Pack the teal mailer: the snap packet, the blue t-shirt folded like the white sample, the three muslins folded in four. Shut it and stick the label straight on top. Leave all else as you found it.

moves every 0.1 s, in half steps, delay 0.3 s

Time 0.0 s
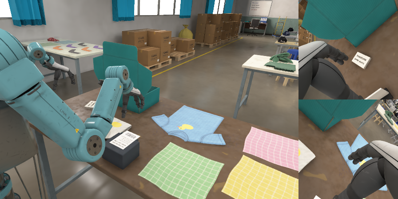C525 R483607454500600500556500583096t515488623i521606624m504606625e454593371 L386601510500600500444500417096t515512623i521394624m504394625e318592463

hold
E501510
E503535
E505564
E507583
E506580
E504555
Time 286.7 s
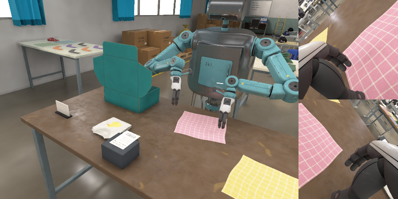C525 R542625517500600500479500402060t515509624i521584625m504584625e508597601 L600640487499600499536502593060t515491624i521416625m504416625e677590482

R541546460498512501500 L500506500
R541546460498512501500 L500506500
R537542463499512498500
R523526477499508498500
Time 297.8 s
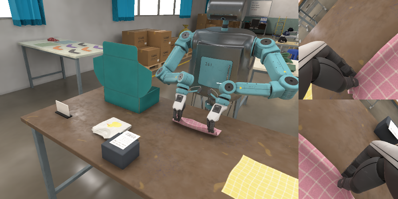C525 R543640490506599509449511415000t515535625i517548625m504547625e527604575 L580639466506599509560489580000t516462625i521450626m504454625e666583477

R489516483502500499500 L489516483
hold
hold
hold
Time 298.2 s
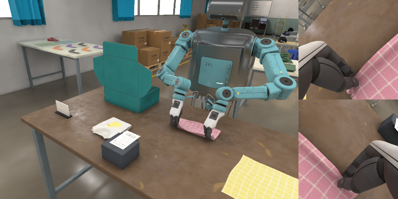C525 R539645484507599512449514415000t515535625i517548625m504547625e529601571 L576644460508599511559486579000t516462625i521450626m504454626e660584478

hold
R499500498498500501500t502520493i502489495m500495497 L499500498t501482493i499512495m501504497
R498500497497500502500t501511496i503496498m500503499 L498500497498500501500t501491496i500503498m500496499
R497500495497500502500t501497498i503510501m500515500 L497500495497500502500t500505499i501487501m500484500
R497500495497500502500t500489499i503514500m500520500 L497502495495500503500t500513500i501482500m500480500
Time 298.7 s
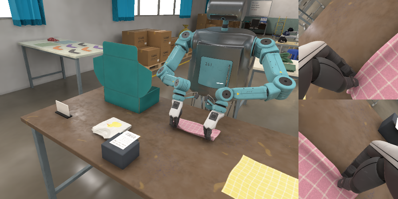C525 R539645484508599512449514415000t515535625i517548625m504547625e529601570 L576645459508599511559487579000t516462625i521450626m504454626e660584478

R497500495495500503500t500486500i502519500m500515500 L497502495495500503500t500516500i500482499m500485500
R497500495495500503500t500490501m500510500 L496500493495500503500t500511500i500490499m500490500
R496502493497500502500t500496500 L496500493
R496502493497500502500i500502500 L496500493497500502500t500501500
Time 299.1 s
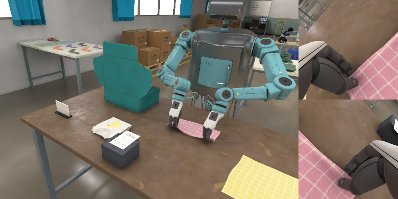C525 R538645483506599509449511415009t516533624i520556625m504559625e529601570 L575645458506599509560489580010t516465624i521440626m504441625e660585478

R496500493495500503500 L496500493495500503500
R496500493 L496500493495500503500
R493500490497500502500 L493500490497500502500
R490500485497500502500 L491500487497500502500
